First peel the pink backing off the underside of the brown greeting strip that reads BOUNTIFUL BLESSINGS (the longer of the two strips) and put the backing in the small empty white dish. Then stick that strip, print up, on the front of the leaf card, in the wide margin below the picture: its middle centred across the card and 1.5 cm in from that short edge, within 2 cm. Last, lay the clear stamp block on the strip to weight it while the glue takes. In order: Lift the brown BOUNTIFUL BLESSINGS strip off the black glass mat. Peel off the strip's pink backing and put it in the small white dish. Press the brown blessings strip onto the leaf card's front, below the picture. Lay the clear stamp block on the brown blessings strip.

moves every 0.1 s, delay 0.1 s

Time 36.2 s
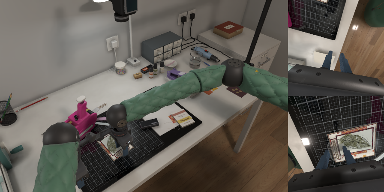C542 R477706398500600500436500577042e596634443 L449669342500600500565500424024e478624220

R501498500500500500520
hold
hold
hold
hold
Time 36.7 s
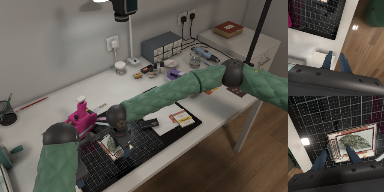C542 R477707398500600500436500576062e595634442 L449669342500600500565500424024e478624220

hold
R502495500
R502480499
R504464500e498485497
R510454502e503480502
R518454507e509479508
R527460511e517482515
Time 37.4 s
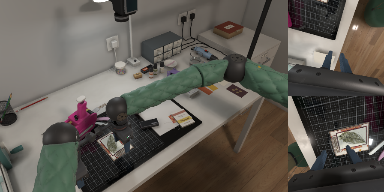C542 R479695398500600500436500576062e597628444 L449669342500600500565500424024e478624220

R534463515e524484521
R540465517e529484524
R542465518
R541466517
R538468516
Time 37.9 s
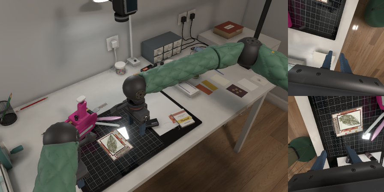C542 R496676405499600500436500576062e613616457 L450669342500600500565500424024e478624220

R525480509
R511492503
hold
R500499500
hold
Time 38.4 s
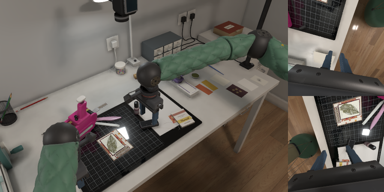C542 R506668410500600500436500577062e622613463 L450669342500600500565500424024e478624220

hold
R502498500
hold
hold
hold
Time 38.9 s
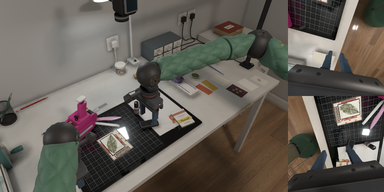C542 R506668410500600500436500577062e622613463 L450669342500600500565500424024e478624220

hold
hold
hold
hold
hold
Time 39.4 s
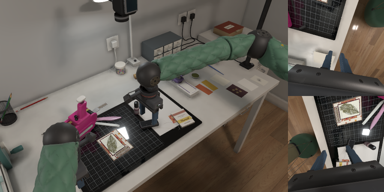C542 R506668410500600500436500577062e622613463 L449669342500600500565500424024e478624220

hold
hold
hold
hold
hold
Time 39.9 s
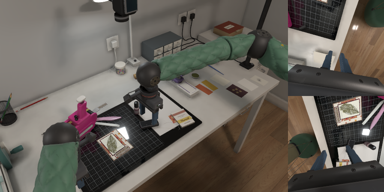C542 R506668410500600500436500577062e622613463 L449669342500600500565500424024e478624220

done
